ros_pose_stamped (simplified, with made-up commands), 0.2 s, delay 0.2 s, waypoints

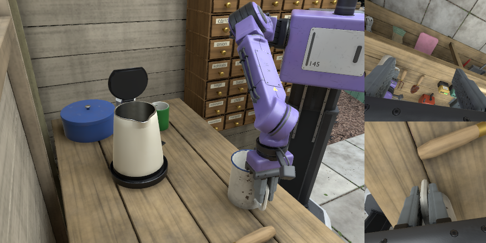R 636 -163 879, 4 5 -100, 57 -82 -2, 16. L 379 163 1220, 21 -13 -97, 53 85 0, 94. Camera 1189 -200 1360, -83 -27 -48, -33 95 3
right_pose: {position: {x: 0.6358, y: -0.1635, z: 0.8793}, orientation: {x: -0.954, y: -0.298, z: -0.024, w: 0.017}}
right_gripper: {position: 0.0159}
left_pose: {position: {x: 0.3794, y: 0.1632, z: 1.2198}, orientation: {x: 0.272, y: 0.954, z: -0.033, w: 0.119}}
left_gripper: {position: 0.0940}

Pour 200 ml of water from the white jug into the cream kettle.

right_pose: {position: {x: 0.6353, y: -0.1636, z: 0.8791}, orientation: {x: -0.954, y: -0.298, z: -0.023, w: 0.018}}
right_gripper: {position: 0.0339}
left_pose: {position: {x: 0.3789, y: 0.1628, z: 1.2194}, orientation: {x: 0.271, y: 0.955, z: -0.035, w: 0.115}}
